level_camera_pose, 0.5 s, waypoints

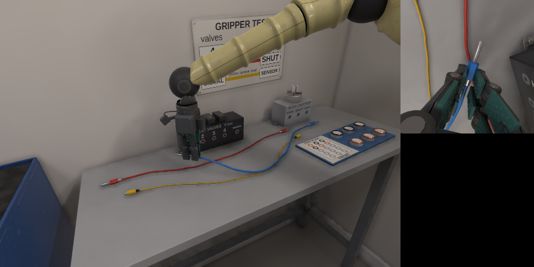R -56 367 586, -1 100 0, 27 0 96, 13. Base. Camera 1311, -3 45 89, 100 8 0
R486592397499600500527500596013 B500500500

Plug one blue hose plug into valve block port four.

R516592408500600500578500563000
